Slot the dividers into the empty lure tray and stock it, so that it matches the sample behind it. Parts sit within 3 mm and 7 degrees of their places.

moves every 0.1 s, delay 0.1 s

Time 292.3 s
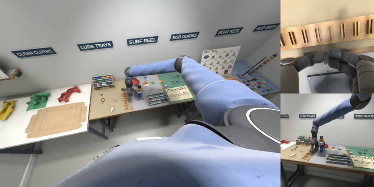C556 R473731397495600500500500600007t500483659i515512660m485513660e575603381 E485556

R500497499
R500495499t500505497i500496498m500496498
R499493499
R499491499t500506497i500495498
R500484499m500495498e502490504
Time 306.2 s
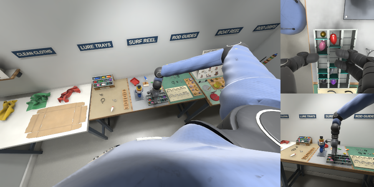C556 R542715385500600500492500600037t500469659i515529660m485529661e633574368 E485556

R531497549500520500500e512494493
R530499548500520500500e507499495
R528499545500519499500e503499498
R526500541501517499500e501501499
R521502534501514500500e499504500
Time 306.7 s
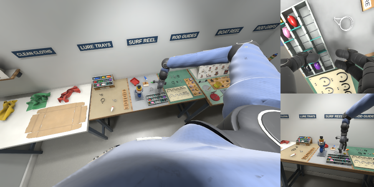C556 R558715411500600499528501596037t500469659i515529660m485529661e637572365 E485556

R517505526501512500500e499504500
R511508517501508499500
R506510510501504499500
R502507504501502500500
R501503500
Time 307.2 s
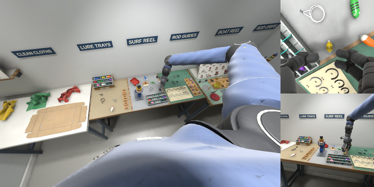C556 R565719422500600499543501590037t500469659i515529660m485530661e635574366 E485556

R500500499
hold
hold
R496508502500493500500t500507499i500495500m500494499
R493516504500486500500
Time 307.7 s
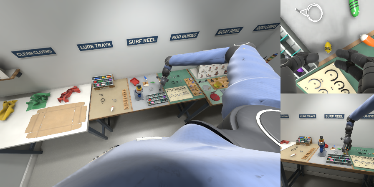C556 R565720423500600500542500591037t500469659i515529660m485529661e634575367 E485556

R493517503501487500500
R496513501501493500500t500503500i500495500m500495500
R499508499i500495500m500495500
R500504498i500495500m500495500
Rt500503500i500495500m500495500
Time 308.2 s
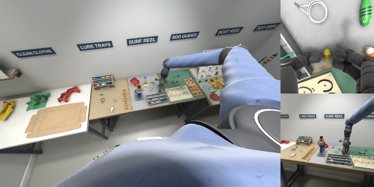C556 R563728424500600500528500596022t500476658i515521660m485521660e631579368 E485556

Rt500503500i500495500m500495500
Rt500504500i500495500m500495500
Rt500504500i500495500m500495500
Rt500504500i500495500m500495500
Rt500501499i500499499m500499499
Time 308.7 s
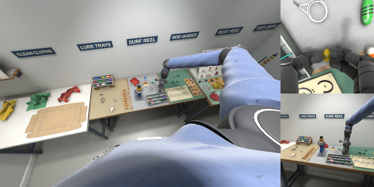C556 R563729424500600500528500596013t500479659i515515660m485515660e631579368 E485556

Rt500503498i500497498m500497498
Rt500506495i500495496m500495496
R499497499t500507496
R499495499
R499493499i500494498m500494498
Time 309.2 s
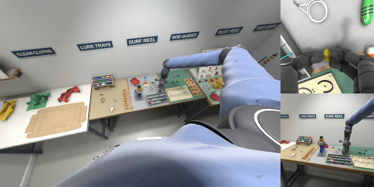C556 R563728424500600500528500596013t500479659i515515660m485515660e631579368 E485556

R500491498
R500485498e500493502
R499479498500497500500e501489502
R498478497500486500500t500508497i500494497m500494497e502486502
R497483495500474500500t500508496
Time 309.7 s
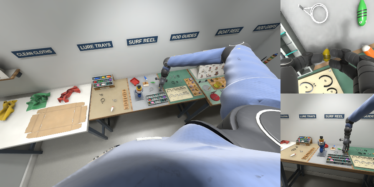C556 R563722424500600500524500597013t500479659i515515661m485515661e633573368 E485556

R496487493500466500500
R496489492500462500500i500493496
R495491491500461500500e497488504
R494493490499461500500e494487506
R493494489499461500500e493490506
